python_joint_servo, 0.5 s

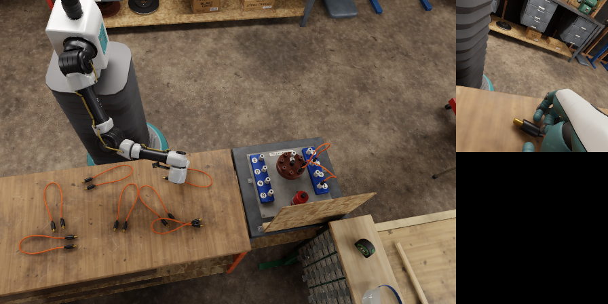R joints 19 37 72 72 -101 -79, 386 -392 850, -19 4 -98, 22 97 0, 21, tips 16 21 107, 17 70 108, 7 44 74, -10 40 66, -21 39 59. Torso joints 432. Base. Camera 503 -1068 2387, 8 45 -89, 100 1 10
arm.servo_j([0.330, 0.639, 1.252, 1.261, -1.756, -1.384])
arm.gripper.move(0.021)
arm.move_thumb(0.016, 0.021, 0.107)
arm.move_index(0.017, 0.070, 0.108)
arm.move_middle(0.007, 0.044, 0.074)
arm.move_ring(-0.010, 0.040, 0.066)
arm.move_little(-0.021, 0.039, 0.059)
torso.move(0.432)
base.move(0.000, 0.000, 0.000)

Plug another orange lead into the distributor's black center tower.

arm.servo_j([0.337, 0.634, 1.239, 1.253, -1.761, -1.398])
arm.gripper.move(0.010)
arm.move_thumb(0.017, 0.028, 0.107)
arm.move_index(0.018, 0.061, 0.108)
